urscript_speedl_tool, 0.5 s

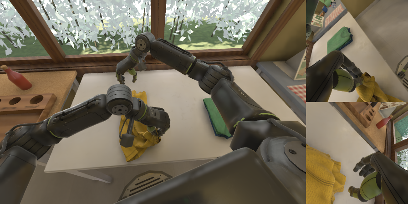R -126 429 467, 3 99 13, -100 4 -8, 38, tips 14 20 124, 22 73 126, -1 74 128, -13 74 122, -28 75 109. L 19 444 193, 0 100 -1, -100 0 -9, 0, tips 15 -37 125, 21 -52 126, 5 -52 126, -12 -48 122, -28 -49 109. Base. Head -20 52. Camera 547, 0 79 61, 100 0 0

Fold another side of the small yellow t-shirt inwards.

speedl(in_tool([0.078, 0.073, 0.024, 0.09, 0.17, -0.02]), a=5) # right
rq_move(156) # right
set_thumb([0.000, 0.000, 0.000]) # right
set_index([-0.003, -0.002, -0.003]) # right
set_middle([0.000, 0.000, 0.000]) # right
set_ring([0.000, 0.000, 0.000]) # right
set_little([0.000, 0.000, 0.000]) # right
speedl(in_tool([0.004, -0.018, 0.046, 0.00, 0.00, 0.00]), a=5) # left
rq_move(255) # left
set_thumb([0.000, 0.000, 0.000]) # left
set_index([0.000, 0.000, 0.000]) # left
set_middle([0.000, 0.000, 0.000]) # left
set_ring([0.000, 0.000, 0.000]) # left
set_little([0.000, 0.000, 0.000]) # left
set_base([0.000, 0.000, 0.000])
set_head([0.00, 0.00])
